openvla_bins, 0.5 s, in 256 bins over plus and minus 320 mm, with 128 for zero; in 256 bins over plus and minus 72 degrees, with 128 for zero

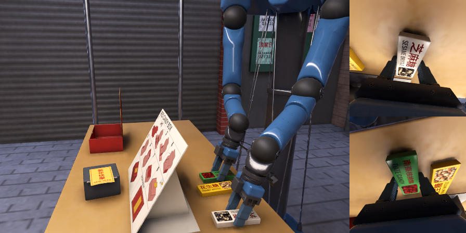R 173 231 1012, -34 93 17, 22 25 -94, 55. L 182 298 762, -34 92 20, 15 26 -95, 55. Base. Camera 502, 1 -97 -26

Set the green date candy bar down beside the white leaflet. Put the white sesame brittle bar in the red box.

123 113 132 128 127 128 141 134 110 130 129 123 125 140 128 128 128
